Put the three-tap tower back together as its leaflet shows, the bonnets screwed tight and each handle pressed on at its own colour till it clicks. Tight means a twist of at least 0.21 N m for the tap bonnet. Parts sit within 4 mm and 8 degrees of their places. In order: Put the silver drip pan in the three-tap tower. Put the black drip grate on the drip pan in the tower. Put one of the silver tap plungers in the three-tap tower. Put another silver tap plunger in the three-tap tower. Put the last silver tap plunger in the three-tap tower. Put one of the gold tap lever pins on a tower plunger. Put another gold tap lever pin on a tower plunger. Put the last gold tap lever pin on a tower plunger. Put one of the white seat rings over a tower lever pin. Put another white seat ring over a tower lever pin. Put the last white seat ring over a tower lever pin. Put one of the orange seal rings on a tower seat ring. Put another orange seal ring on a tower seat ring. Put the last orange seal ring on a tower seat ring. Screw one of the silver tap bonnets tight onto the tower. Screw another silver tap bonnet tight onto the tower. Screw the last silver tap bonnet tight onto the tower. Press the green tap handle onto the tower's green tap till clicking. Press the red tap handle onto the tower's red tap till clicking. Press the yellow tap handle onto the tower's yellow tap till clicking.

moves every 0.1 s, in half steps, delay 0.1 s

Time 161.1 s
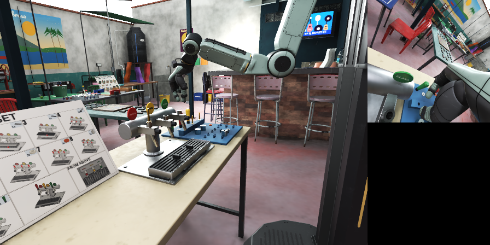C515 R496539505514598511439500580010t519536649i521577650m508553589r486548580e591503464

R528540596
R528540596
R529540594500498502500
R529540594
R527542592
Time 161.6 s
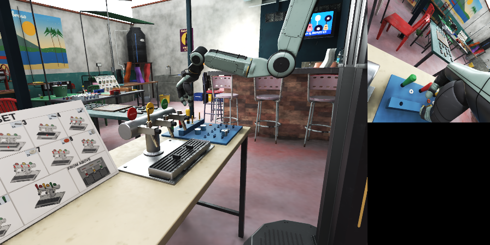C515 R504550531514599510438500578010t519536649i521577650m508553589r486548580e596504470

R525542588502498500500
R521542570
R515542553
R509538529
R503530512
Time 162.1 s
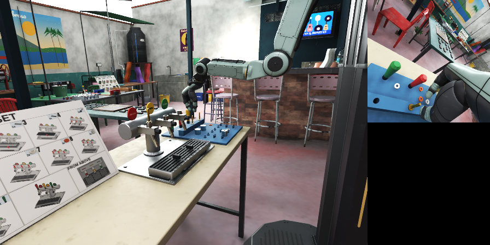C515 R510562551514598511437501578010t519536649i521577650m508553589r486548580e595503475

R500516502
hold
hold
hold
hold
R498512500
